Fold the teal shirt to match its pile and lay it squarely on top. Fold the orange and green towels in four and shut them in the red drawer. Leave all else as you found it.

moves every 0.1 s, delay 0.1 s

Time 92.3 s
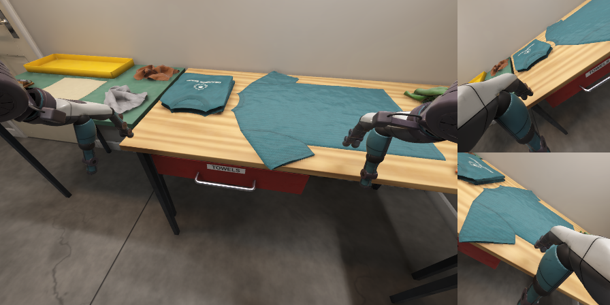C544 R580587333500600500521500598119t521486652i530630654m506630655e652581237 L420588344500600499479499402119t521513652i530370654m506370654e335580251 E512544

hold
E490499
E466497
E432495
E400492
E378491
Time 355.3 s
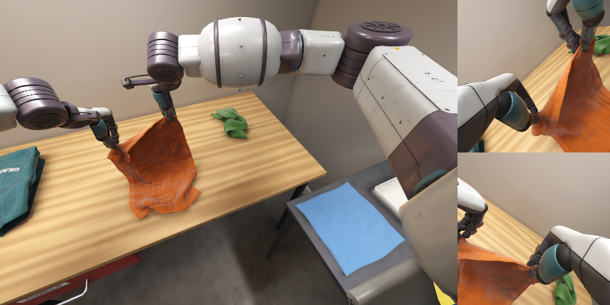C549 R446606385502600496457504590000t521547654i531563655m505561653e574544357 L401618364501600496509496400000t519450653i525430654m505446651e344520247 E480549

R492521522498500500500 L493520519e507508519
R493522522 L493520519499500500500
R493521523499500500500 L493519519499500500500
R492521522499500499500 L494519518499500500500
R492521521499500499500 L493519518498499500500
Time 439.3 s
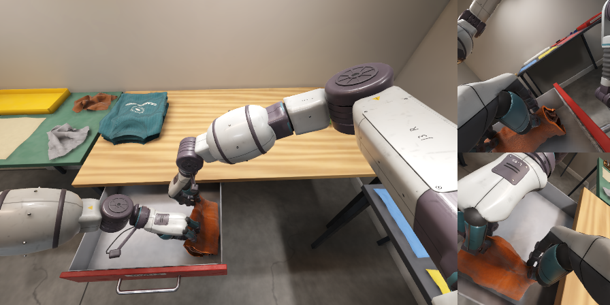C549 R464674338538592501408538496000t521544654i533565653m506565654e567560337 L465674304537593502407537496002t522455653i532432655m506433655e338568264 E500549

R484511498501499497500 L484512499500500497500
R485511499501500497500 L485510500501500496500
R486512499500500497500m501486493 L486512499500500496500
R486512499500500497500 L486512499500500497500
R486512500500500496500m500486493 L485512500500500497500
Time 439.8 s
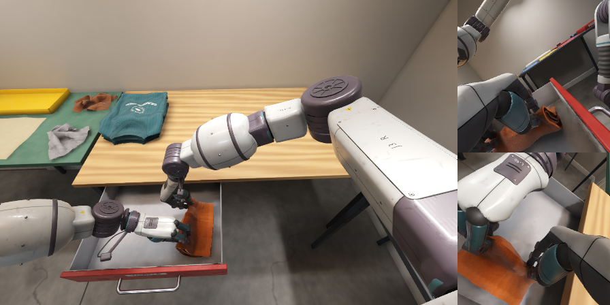C549 R456680337543590502410543496000t521544654i533565653m507565654e556565338 L457680303543590502410543496002t522455653i532432655m506433655e336572257 E500549

R485513499500500496500 L485513500500500497500
R485513499501500497500 L486513499501500497500
R486513500501499497500 L486513500501500497500
R487513500500499497500e482515495 L486513499500500497500
R487513499500500497500e486524492 L487513500500500497500
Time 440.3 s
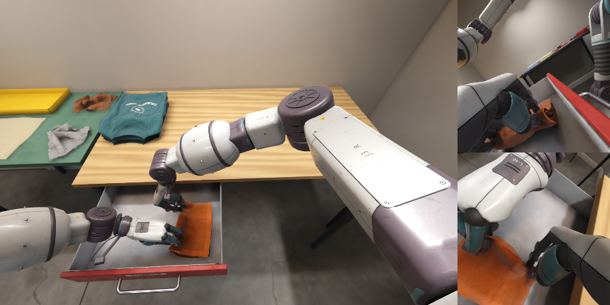C549 R449687337549587502413549496000t520544654i533564653m505564655e544571336 L450686303548588502412548497002t522455653i532432655m506433655e336576252 E500549

R488514499e490529490 L488514499500500497500
R488513500501500498500e490528489 L488513500
R491512500e491523491 L490512499500500498500
R493509499501500498500e493517493 L494509500
L497505500
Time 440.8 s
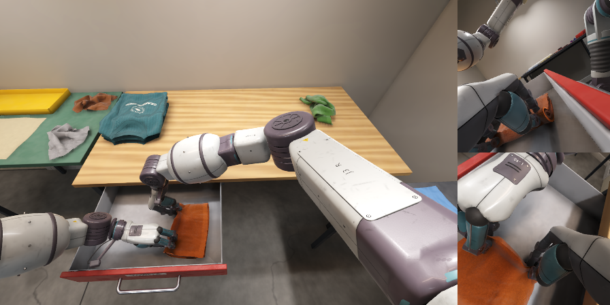C549 R442694337553585502415553496000t520544654i533564653m505564655e537584331 L443693303552585502415552496002t522455653i532432655m506433655e337580251 E500549

R499501499500499500500
hold
L500500500
hold
R497499501500500499500e496503498 L497499500500500499500
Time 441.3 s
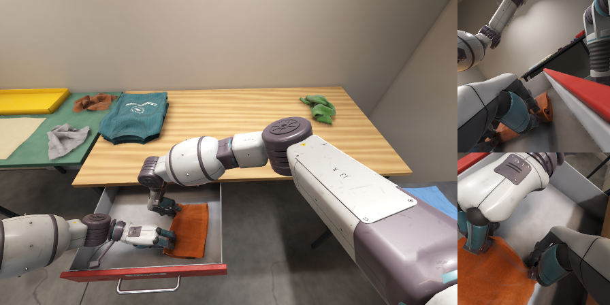C549 R441694337553585503416553496000t520544654i533564653m505564655e536586330 L443694303553585502415553496002t522455653i532432655m506433655e337580251 E500549

R494498501500500498500e493507496 L494498500500500497500
R490496501500500497500e489508495 L491496500500500496500
R489495500500500496500e485507495 L490495501500501496500
R489493501501501495500e483504495 L490493500500501495500
R490492501501500494500e481503494 L490493500500500494500
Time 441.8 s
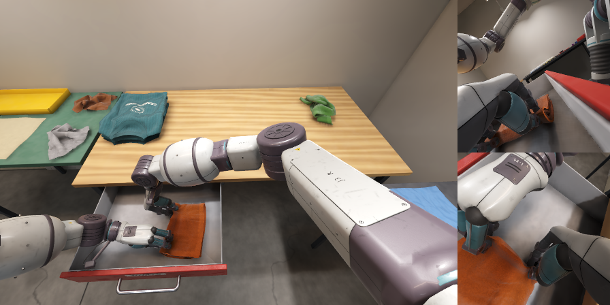C549 R438693337557582502418557496000t520544654i533564653m505564655e532589328 L439692303556583502417556497002t522455653i532432655m506433655e336579250 E500549

R491492501500500493500e479503494 L491492500500500493500
R491491501500500493500e479502494 L492491501500500492500
R494493501501500494500e484503494 L494492501501500493500t504462483
R496493501501499495500e489503495 L496494501501500495500
L499497500i497527487
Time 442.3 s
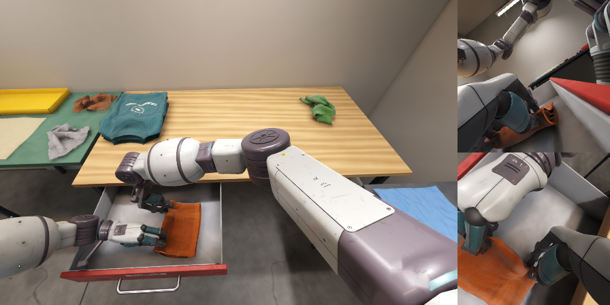C549 R434688338566575502425566497000t520544654i533564653m505564654e523591325 L435688303566575503425566497002t522454653i532431655m506433655e336580248 E500549

Lm501516492
R500499501
hold
hold
hold
hold
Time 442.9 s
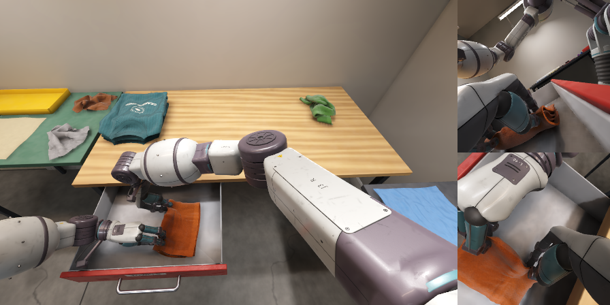C549 R434687338567574503426567497000t520544654i533564653m505564654e521591325 L435687303567574503426567497002t521454653i530431655m505433656e336580248 E500549

hold
L500500499
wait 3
R498502500500500501500t506537484i496485493m502489494e500505497 L498501500499500500500t505466485i499524489m502513493
R497503499t504520493i498498498m501500498e500510495 L497502500499500501500t503483493i499510495m501502496
R496503499500500501500t502498499i498512501m500513500e500511495 L496503500t501503499i501494498m500490498
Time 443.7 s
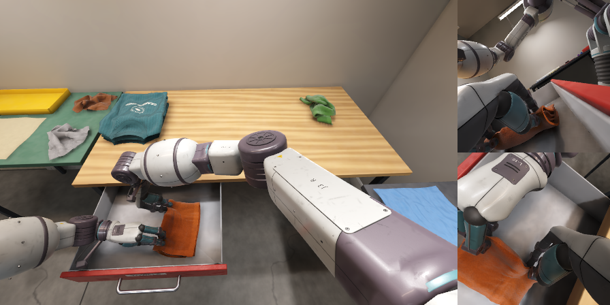C549 R433687338567574503426567497000t520544653i532564653m505564654e521592324 L435687303567574503426567497002t521454653i529431655m505433656e336580248 E500549

R496502500500500501500t502490500i500516502m500515500e500511495 L496503500500500501500t501511500i502488499m500487499
R495501500500500502500t502486500i499515501m500515499e500510495 L495501500500500501500t501513501i501488500m500488500
R495502499m500509500e499510494 L495500500500500501500t501512501i500490500
R495501500500500501500t500496500i499502500m500503500e498509494 L495501500500500501500t500504500i500497500m500498500
R495501499500500501500i500499500m500499500e498509495 L496501500500500501500t500500501i500501500
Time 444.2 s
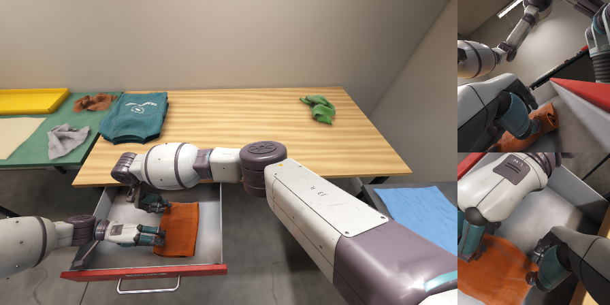C549 R431688338565576503424565497028t522534653i530583654m506583654e521598321 L432688303566575502425566497028t521466653i530418654m506418654e336579247 E500549

Rt500501500i500498500m500498500 L497500500500500501500t500498500m500501500
hold
Rt500501500
hold
R499500500
R495499500500500501500e497504497 L496500500500500501500
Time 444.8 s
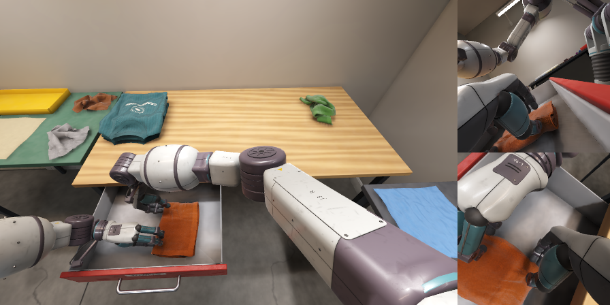C549 R430689338564577503424564497027t521534653i530581654m506581654e521600320 L431688303565576502424565497026t522465653i530419654m506418654e335578247 E500549

R491499500e495508494 L491499499500500502500
R487498500500500502500e492510491 L486498499500500503500
R484496499500500503500e492506493 L483497499500500503500
R484492500500500505500 L484494500500500504500
R487491500500499506500 L487492500499500506500
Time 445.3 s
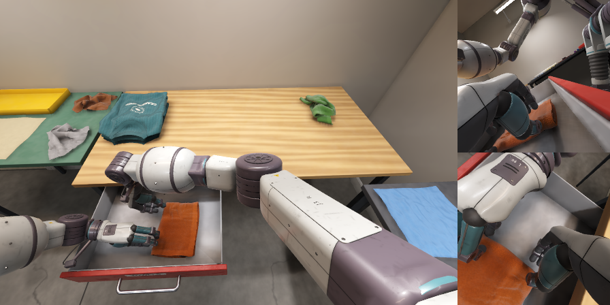C549 R424687338562578502422562497027t521535653i530581654m506581654e518603317 L426687303562579503421562497026t522465653i530419654m506418654e334575245 E500549

R489487500500499506500 L489488500500500506500
R490484500500500506500 L489484500500500506500
R491482499499500507500 L491481500500500506500
R493480500499500507500 L493479500500500506500
R495482500500500505500e508492507 L495481500499500505500
